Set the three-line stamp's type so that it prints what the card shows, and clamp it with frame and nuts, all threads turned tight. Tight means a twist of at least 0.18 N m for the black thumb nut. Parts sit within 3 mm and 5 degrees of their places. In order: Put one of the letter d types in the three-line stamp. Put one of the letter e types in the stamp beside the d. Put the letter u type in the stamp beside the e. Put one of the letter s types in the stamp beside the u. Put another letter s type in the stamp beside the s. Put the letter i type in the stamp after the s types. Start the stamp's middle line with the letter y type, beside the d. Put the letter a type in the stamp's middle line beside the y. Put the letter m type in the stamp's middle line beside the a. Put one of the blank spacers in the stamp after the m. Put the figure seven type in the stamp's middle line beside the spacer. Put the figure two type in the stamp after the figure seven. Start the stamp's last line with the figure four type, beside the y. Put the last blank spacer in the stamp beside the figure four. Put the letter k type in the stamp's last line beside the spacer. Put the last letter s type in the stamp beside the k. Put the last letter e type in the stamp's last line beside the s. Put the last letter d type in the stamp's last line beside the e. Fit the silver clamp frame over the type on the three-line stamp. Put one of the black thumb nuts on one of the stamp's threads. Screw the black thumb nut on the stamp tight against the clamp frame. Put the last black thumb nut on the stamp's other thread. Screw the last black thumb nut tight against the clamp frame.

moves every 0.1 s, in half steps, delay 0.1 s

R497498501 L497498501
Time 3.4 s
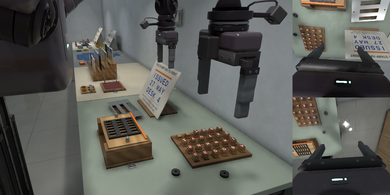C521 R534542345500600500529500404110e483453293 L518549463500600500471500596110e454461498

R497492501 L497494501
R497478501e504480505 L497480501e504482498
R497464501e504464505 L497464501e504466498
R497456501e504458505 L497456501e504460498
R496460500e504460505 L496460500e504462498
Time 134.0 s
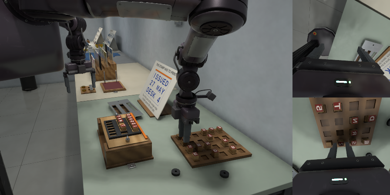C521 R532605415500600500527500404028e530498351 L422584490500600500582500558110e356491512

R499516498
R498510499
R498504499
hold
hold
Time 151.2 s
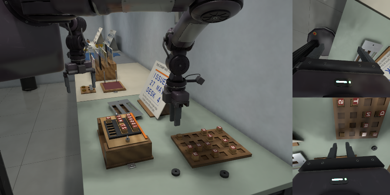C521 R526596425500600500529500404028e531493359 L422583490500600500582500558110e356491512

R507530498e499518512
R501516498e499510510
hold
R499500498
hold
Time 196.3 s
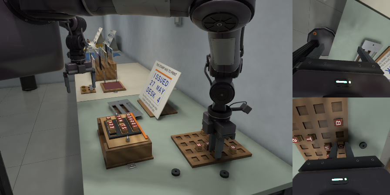C521 R554609398500600500527500404018e529496343 L422584490500600500582500558110e356490512

hold
R498492499
R498480499
R494464500
R485446502500498500500
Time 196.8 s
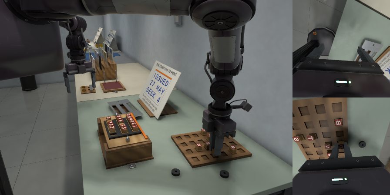C521 R554606398500600500527500404017e529495342 L422584490500600500582500558110e356490512

R466438502500488500500
R443442504499472502500e495472482 Le506500502
R423454506499458502500
R410468507500448500500
R403476509500440500500
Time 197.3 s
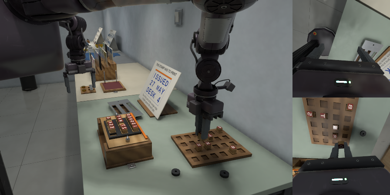C521 R540592400500600500550500413017e528489336 L422584490500600500582500558110e356490512

R403480509500438500500
R403482509500440500500e504490516
R403482509499440502500e507486527
R402480508499440502500
R402482508500440500500
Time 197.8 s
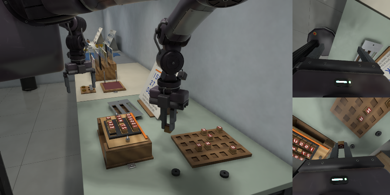C521 R513587403500600500590500456017e528486337 L422583490500600500582500558110e356491512

R404482507500440500500
R404482507499438502500
R404484507500440500500e508486578
R403486509500442500500
R410492509499452502500
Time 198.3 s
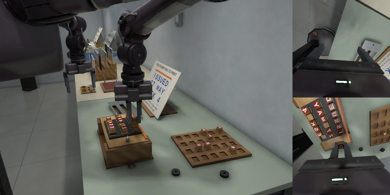C521 R487582405501600500599499512017e530484352 L422584490500600500582500558110e356491512

R421504506499470502500
R443522504500484500500
R468538501
R488540499
R497530497
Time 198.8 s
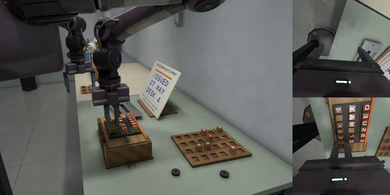C521 R471587407500600499594500533017e529488374 L422584491500600500582500558110e356491512

R501516496
R501506498
hold
hold
hold
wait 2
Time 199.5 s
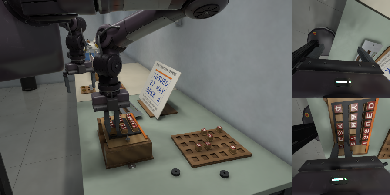C521 R471591407500600500594500533017e529491374 L422584490500600500582500558110e356491512

hold
R501500498
hold
R499500496
R499500496
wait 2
R498502499
R498506499
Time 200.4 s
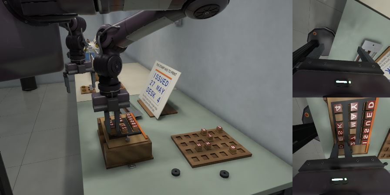C521 R471591407500600500594500533017e529491374 L422584490500600500582500558110e356491512

R500508500
R501510498
R501510498
R501508498
R501506498
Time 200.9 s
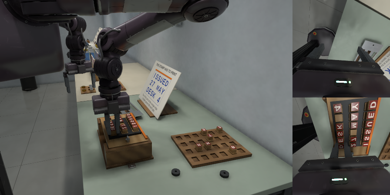C521 R471593407500600500594500533017e529493374 L422584490500600500582500558110e356491512

R501502498
hold
hold
R501502498500500500511
Re501496502
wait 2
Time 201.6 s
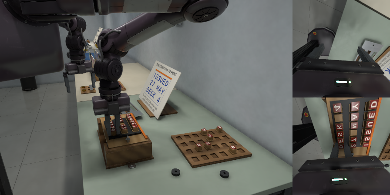C521 R471594407500600499594500533017e529493375 L422584490500600500582500558110e356491512

hold
hold
R499490498
R499478498
R498462499
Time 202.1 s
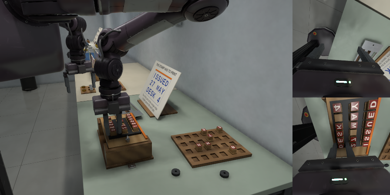C521 R472593407500600499594500533028e529492375 L422584490500600500582500558110e356491512

R499448498
R501446498
R501458498
R499476498
R499490498e501486498
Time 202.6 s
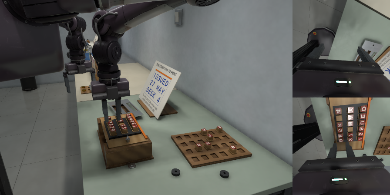C521 R472581407500600500594500533028e529485372 L422584490500600500582500558110e356491512

hold
hold
hold
B496500501
B485502503
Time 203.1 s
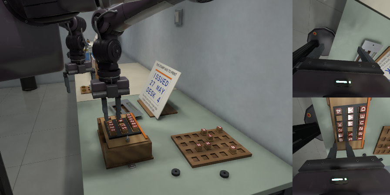C521 R471580407500600500594500533028e529483372 L422584490500600500582500558110e356491512

B473503504
B471503505
B480502504
hold
hold
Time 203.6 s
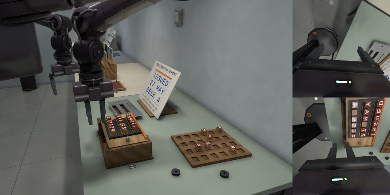C521 R460580400501600500594499534028e520483368 L409583482501600501581499559110e345491504

hold
hold
hold
hold
hold
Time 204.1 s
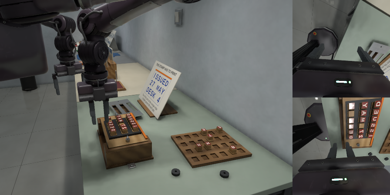C521 R462580401500600500594500534028e521483368 L412584484500600500581500559110e346491505

hold
hold
hold
R502500507500500500532 L507498504500500500460
R506502521 L519500512500502500460
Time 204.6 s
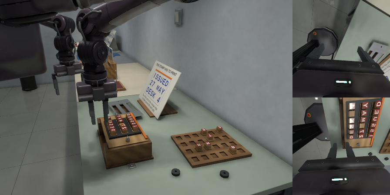C521 R463581401500600499594500534028e520483367 L412584484500600500581500559110e346491505

R513504538502498501500 L537504524499504497460
R519508554504498501500 L551506537497506497500
R526510573506498502500 L567506548495508496460
R530512587508496502500 L579506556495510496473
R534512594508494502500e491502531 L584508560493512496500e574496512
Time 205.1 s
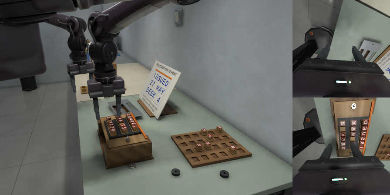C521 R468583417499600502593500536060e520484371 L426585494502600496584500554065e354491507

R533512596508496502500e489502536 L586508560494512494500
R533512596508496502500e489506536 L585508562494512494500
R533512596508496502500e486510540 L584510560493510496500
R533512596508496502500e483512543 L576518553495508496500
R532512594510496503500e480512544 L565526545497508497500
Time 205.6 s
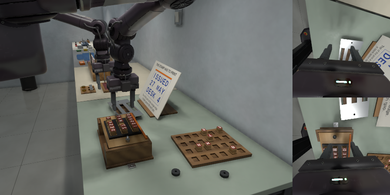C521 R477587444496600508592500540060e517486381 L449589512505599488589501545060e376491508

R529518582508496502500 L544532533
R524528566 L524538516
R513538540 L508534507
R505542518503500499500 L500522500
R503534505 L499510497501500498500
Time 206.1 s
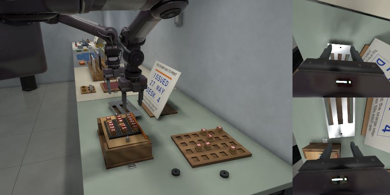C521 R483595463494599512591500542060e511491392 L458598518505599487591501542060e390496506

R500520500502500501500
R499510496
R501504496
hold
hold
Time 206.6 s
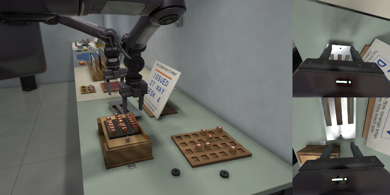C521 R484599463494599512591500542060e510494393 L458599518506599487591500542060e390497506

hold
hold
L499498496
L498496493
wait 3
R499510496 L499510496
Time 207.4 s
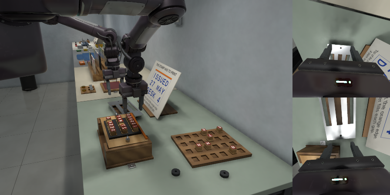C521 R484599463494599512591500542060e510494393 L458599518506599487591500542060e390497506

R499522496 L499524496
R501532496500498500500 L497532495
R501534498 L499534497
R499530497 L499530497
R499524497 L499524496
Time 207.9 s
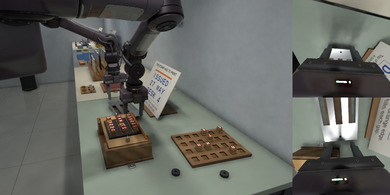C521 R484607463494599512590500543060e509498394 L458607518506599487591500542060e392501505

R499514497 L499512496
R499506497 L499504496
hold
hold
L499498497
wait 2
R497498501 L500498494
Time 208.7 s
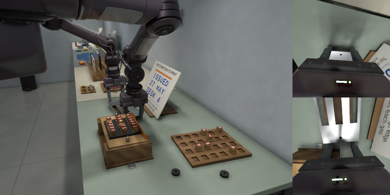C521 R484610463494599512590500543060e508501395 L458609517506599487591500542060e393503504

R496498505 L503498490
R496498507 L504498489
R493498508 L504498487
R492498512 L507498483
R490498514504500501500 L508498480
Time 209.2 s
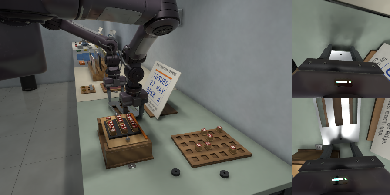C521 R484610464495599511590500543060e508501396 L458609517505599488590500543060e393503504

R489498515
Re492496512
hold
hold
R490490514 L509490478
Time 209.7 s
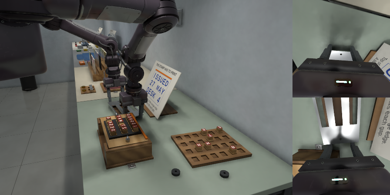C521 R484610464495599510590500543060e507500397 L458609517505599489590500543060e393503504

R490478514 L509478478
R489458515 L510462480
R489442515 L508446480
R490426513 L510430476
R489416507 L511420472
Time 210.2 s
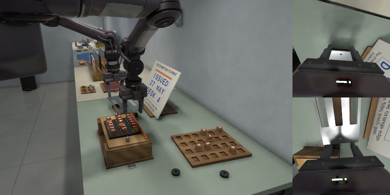C521 R483601464495599510590500543060e508496396 L458600517505599490590500543060e390499505

R490422493508502502500 L513426458
R491434474 L515438440494504498500e501472503
R492456451507504504500e526474451 L517458417494506498500
R494474433507504504500 L518478401
R494486425508504502500 L519490391494506498500
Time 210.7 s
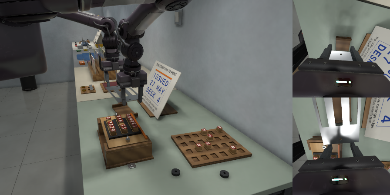C521 R484586453496599510591500541060e514486386 L459585506504599490591500541060e387491507

R493492420506504502500 L520496389494506498500
R495494421505504504500 L520498387495506496500
R495494421507504504500 L520498389495506496500
R493494422508504502500 L518496388493506496500
R495494421506504502500e508500414 L519496386492506498500
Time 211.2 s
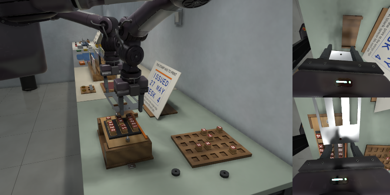C521 R485585427496599511593500537060e521486364 L463585481504599490593500537060e391492505

R495494423506504502500e503498411 L518498388494506498500e550508482
R496496425508504502500e496502406 L517498390495506496500
R495496436508504502500 L516496400493506496500
R494496446 L513498410
R494498458505502504500 L512500422
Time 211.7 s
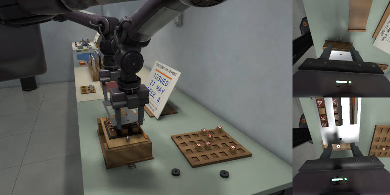C521 R486586403496599511594500534060e521486339 L466585458503599490594501534060e402494501

R494500471 L510502434
R493502487e488520459 L509504450
R494504500e493520475 L507506463
R493502508 L507504471
hold
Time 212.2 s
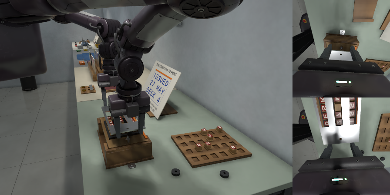C521 R486587394496599510594500533060e518490325 L466587449502599490594501533060e408496498

hold
hold
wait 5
R490498520 L505498483493502496500
R489502522506502502500 L505504485
R489506522 L505510485
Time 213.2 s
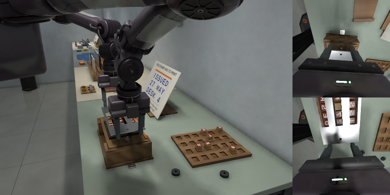C521 R486588394496599510595500533060e518490325 L466588449502599489595501532060e408497498

R492510520 L505512483
R492508519 L506508481
R493502517 L505504478
L505500478
hold
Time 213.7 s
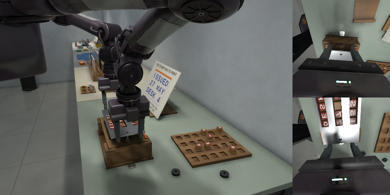C521 R486591394496599510595500532060e518491327 L466591449502599489595501532060e408498498

R492496519
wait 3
L505498478
R491496516 L505500478
R491498516 L505500478
R493500517 L507502479
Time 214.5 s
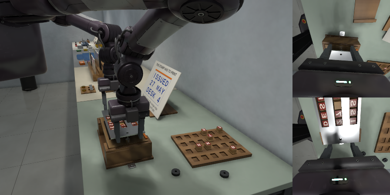C521 R486591394496599510595500532060e518491327 L466591449502599489595501532060e408499498

R493502517 L507504479
R492504519 L504506480
R492504519 L504504480
R492502519 L506504481
hold
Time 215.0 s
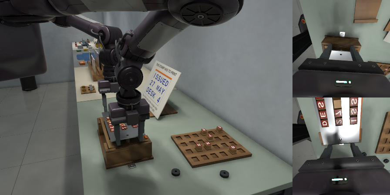C521 R486593394496599510595500532060e518492327 L466593449502599489595501532060e408500497

hold
hold
R493500517 L505500478
R492504519 L505504478
R492504519 L504506480
R492502519 L506506481
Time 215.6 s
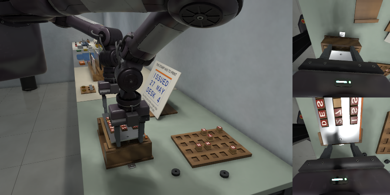C521 R486595394496599510595500533060e519493328 L466595449502599489595501532060e409501497

R492500519
hold
hold
R495496511508500502488 L502498486
R497496503 L500498492
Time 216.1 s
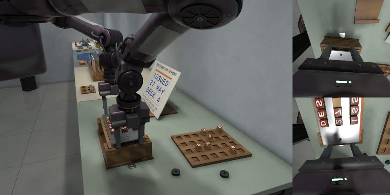C521 R486596394496599510595500532060e519493328 L466596449502599489595501532060e409501497

R499496497 L498496499
R500492492 L496492507
R502484488e489502476 L495484511
R501474490e488504477 L495476511e489480507
R497468495e494496486 L494470506e494476505
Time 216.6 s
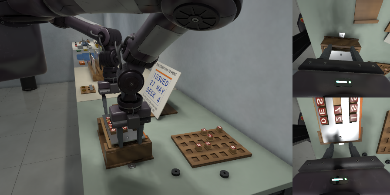C521 R487594392495599513595500532048e516493321 L466594450504599487595501532060e406501499

R499468497 L495468503
R505460497499500497500 L489464507
R512454495 L483456522500498500500
R533476487496500499500 L463464545504492501500
R559504479492500498500 L443478568508486502500
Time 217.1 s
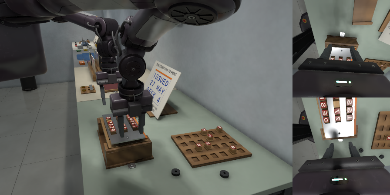C521 R488584391496599513595500533048e514491316 L464585453504599487594501533060e402495501

R584524472489500496500 L430492583511482504500e429470526
R601538466487500496500 L425502592511480505500e429466520
R599544466489500496500 L430504583509482505500e433476515
R583544469491498495500 L438504573509484505500e440490511
R557546478493498496500 L448504559507486504500
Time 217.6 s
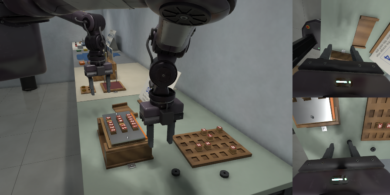C521 R512591384498600503595501532048e512491314 L447582475502600496588500548060e383488507

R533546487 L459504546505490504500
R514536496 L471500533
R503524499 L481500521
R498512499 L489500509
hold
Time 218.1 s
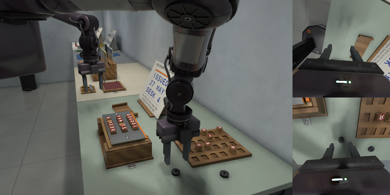C521 R521602380499600500594500533048e514493317 L437583487500600500584500554060e372488509

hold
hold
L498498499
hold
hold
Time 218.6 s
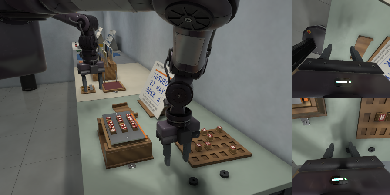C521 R521603380500600500594500533048e514493318 L437583487500600500584500554060e371488508

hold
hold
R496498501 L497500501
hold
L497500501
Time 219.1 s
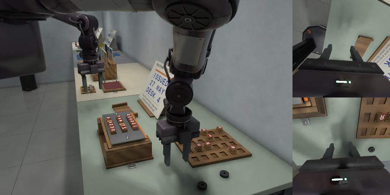C521 R521602380500600500594500533048e514493318 L437583487500600500584500554060e371488509

hold
hold
R506500494
R515498486
R524498478
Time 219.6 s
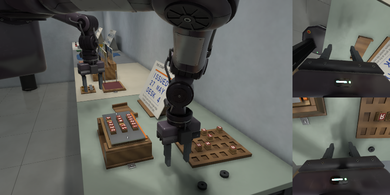C521 R522603380500600500594500533048e514493317 L437583488500600500584500554060e371488509

R532498470
R541498462
R546498460
R540498466
R532498472
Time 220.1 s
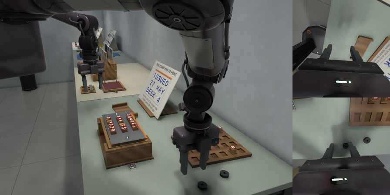C521 R532602371500600500594500533048e511493312 L437583488500600500584500554060e371488509

R520498481
R512498487
hold
R501498498
hold
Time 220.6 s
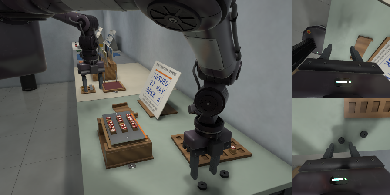C521 R537602367500600500594500533048e510493310 L437583488500600500584500554060e371488509

hold
hold
R498512499
R498528499
R497536501
R497538501
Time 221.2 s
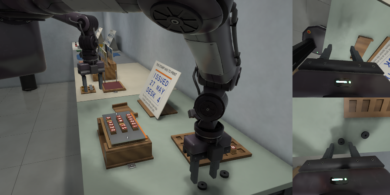C521 R537607367500600500594500533048e511493312 L437583488500600500584500554060e371488509

R498530499501502498500
R498518499
R498508499
hold
hold
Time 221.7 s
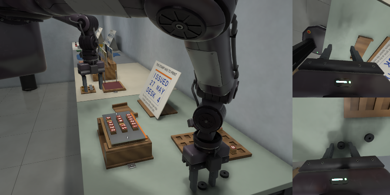C521 R537613367500600500595500532048e513495315 L437583488500600500584500554060e371488509

hold
R497498501500500500460
R497498501500500500460
R498498499500500500460
hold
R498498499500500500460
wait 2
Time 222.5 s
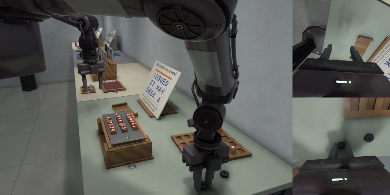C521 R537613367500600500595500532023e513495315 L437583488500600500584500554060e371488509

hold
R498490499
R498478499
R492462504500496500500
R482446509500488500500
R473444513498466499500
